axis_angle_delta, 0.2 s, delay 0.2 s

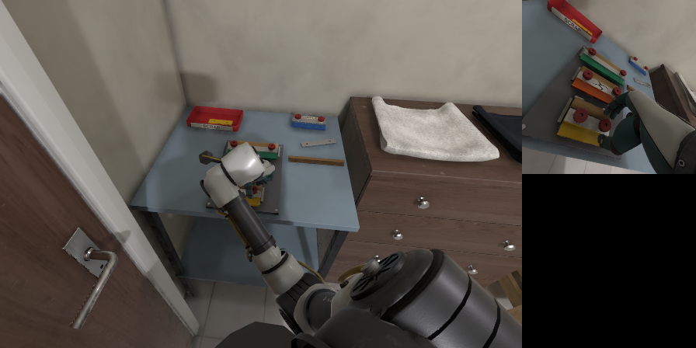R 448 -350 61, 0 0 -100, 56 -83 0, 37, tips 15 20 124, 24 72 125, 6 72 125, -10 40 66, -21 39 60. Base. Head -39 44. Camera 69 -56 611, 53 -45 -72, -63 -77 2

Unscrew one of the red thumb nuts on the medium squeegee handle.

position: 0.1 0.0 1.6; rotation: -0.92 -0.40 -0.03 0.1; thumb: 0.0 0.0 0.0; index: 0.0 0.1 0.0; middle: 0.0 0.1 0.0; ring: 0.0 0.0 0.0; little: 0.0 0.0 0.0
base: 0.0 0.0 0.0
head: 0.1 0.0
